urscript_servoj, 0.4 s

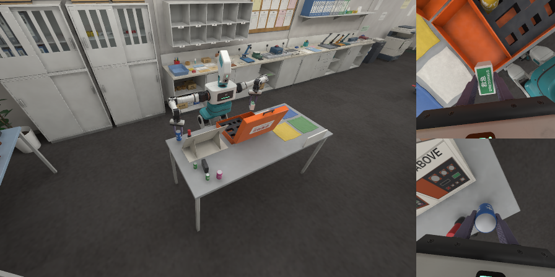R joints 96 101 -83 92 -91 103 -152, 296 -617 99, 0 0 -100, -61 -79 0, 52. L joints 140 67 -107 128 123 -101 32, 299 268 208, 0 0 -100, -50 -87 0, 43. Torso joints 229. Base. Camera 1536 -1000 1228, -64 37 -68, 47 88 3
servoj([1.6703, 1.7627, -1.4459, 1.6029, -1.5845, 1.7913, -2.6483]) # right
rq_move(151) # right
servoj([2.4391, 1.1630, -1.8653, 2.2301, 2.1489, -1.7659, 0.5503]) # left
rq_move(169) # left
set_torso([0.229])
set_base([0.000, 0.000, 0.0000])

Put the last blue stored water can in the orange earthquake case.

servoj([1.6610, 1.5706, -1.3887, 1.5265, -1.5821, 1.8436, -2.6623]) # right
rq_move(171) # right
servoj([2.4396, 1.1647, -1.8655, 2.2313, 2.1482, -1.7661, 0.5503]) # left
rq_move(188) # left
set_base([0.000, 0.000, -0.0003])
